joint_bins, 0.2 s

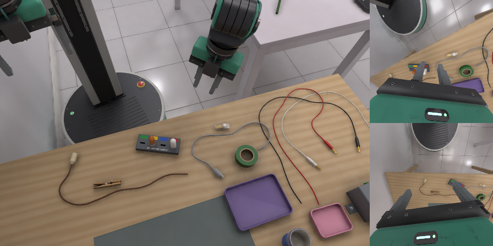R joints 110 22 -137 126 82 -48 100, 408 -116 301, 0 0 -100, 0 100 0, 110. L joints 36 39 -56 94 62 -82 -9, 541 209 158, -6 -20 -98, 78 61 -17, 34. Torso joints 888. Camera 874 -44 684, -43 25 -87, 49 87 1

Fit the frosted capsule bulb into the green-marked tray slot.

128 128 128 128 128 128 128 255 135 110 119 105 136 140 60 78 128
